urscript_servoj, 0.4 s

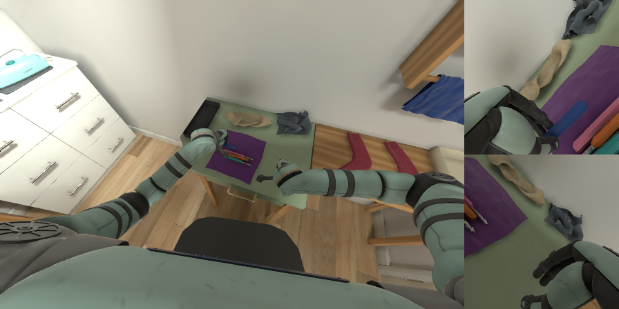R joints 52 46 -81 124 52 -112 143, 380 -131 834, 0 0 -100, 97 -23 0, 24, tips 13 21 105, 18 58 105, 3 57 105. L joints 24 20 -29 99 28 -74 47, 510 107 825, 14 -3 -99, -96 25 -14, 9, tips 13 -27 104, 17 -48 105, 4 -49 105. Torso joints 288. Base. Camera 105 8 1401, 52 8 -85, 13 -99 -1
servoj([0.9079, 0.7985, -1.4221, 2.1632, 0.9116, -1.9554, 2.4882]) # right
rq_move(179) # right
set_thumb([0.013, 0.021, 0.105]) # right
set_index([0.018, 0.058, 0.105]) # right
set_middle([0.003, 0.057, 0.105]) # right
servoj([0.4139, 0.3433, -0.5131, 1.7302, 0.4970, -1.2967, 0.8259]) # left
rq_move(226) # left
set_thumb([0.013, -0.027, 0.104]) # left
set_index([0.017, -0.048, 0.105]) # left
set_middle([0.004, -0.049, 0.105]) # left
set_torso([0.288])
set_base([0.000, 0.000, 0.0000])

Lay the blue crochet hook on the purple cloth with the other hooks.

servoj([0.9093, 0.7952, -1.4213, 2.1591, 0.9185, -1.9591, 2.4882]) # right
set_index([0.018, 0.059, 0.106]) # right
set_middle([0.003, 0.058, 0.105]) # right
servoj([0.3955, 0.2167, -0.5960, 1.7010, 0.3494, -1.3239, 0.9170]) # left
rq_move(255) # left
set_thumb([0.013, -0.033, 0.103]) # left
set_index([0.018, -0.044, 0.104]) # left
set_middle([0.004, -0.046, 0.104]) # left
set_base([0.000, 0.000, -0.0001])
